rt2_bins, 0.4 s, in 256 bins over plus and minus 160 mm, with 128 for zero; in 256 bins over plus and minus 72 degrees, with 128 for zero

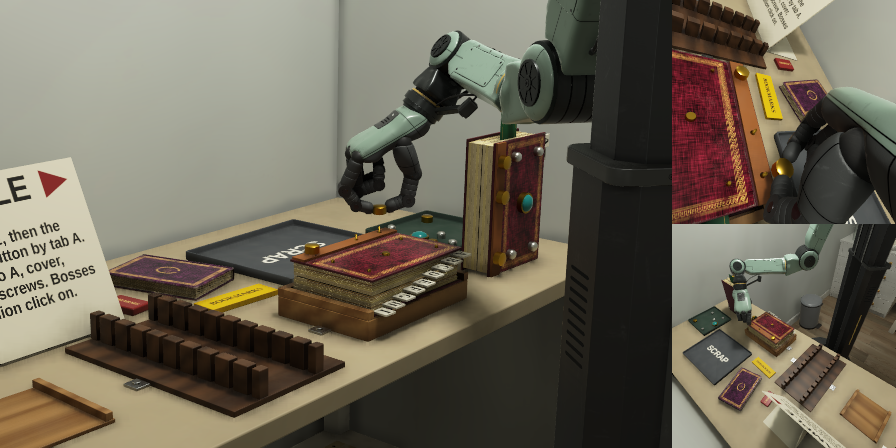R 545 172 114, 0 0 -100, 1 100 0, 8, tips 22 37 129, 24 73 131, 8 54 78, -14 51 69. Base. Camera -1068 545 535, 95 -18 -26, -18 -98 1

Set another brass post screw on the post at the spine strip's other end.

0 122 129 115 128 128 128 255 128 128 128 128 128 128 128 128 128 128 128 128 128 128 128
